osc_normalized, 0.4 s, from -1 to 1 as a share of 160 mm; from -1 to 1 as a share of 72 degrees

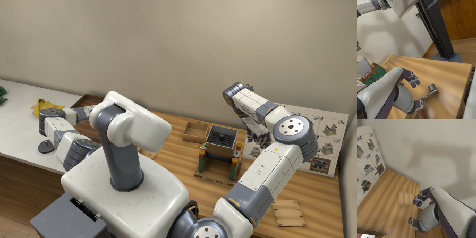R 586 -120 1026, 0 0 -100, 6 -100 0, 35, tips 15 22 125, 24 72 125, 6 72 126, -10 41 66, -21 39 60. L 385 454 797, -7 -12 -99, 27 95 -14, 36, tips 15 -22 125, 24 -73 125, 6 -73 125, -10 -40 66, -22 -39 60. Base. Camera -201 -365 1780, 61 49 -63, 60 -80 -3

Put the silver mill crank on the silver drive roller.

[0.000, 0.000, 0.000, 0.000, 0.000, 0.000, 0.27, 0.000, 0.000, 0.000, 0.000, 0.000, 0.000, 0.000, 0.000, 0.000, 0.000, 0.000, 0.000, 0.000, 0.000, 0.000, -0.008, 0.007, -0.021, 0.000, 0.000, 0.000, 0.28, 0.000, -0.016, 0.005, 0.000, 0.000, 0.000, 0.000, 0.007, 0.000, 0.000, 0.000, 0.000, 0.000, 0.000, 0.000, 0.000, 0.000, 0.000]
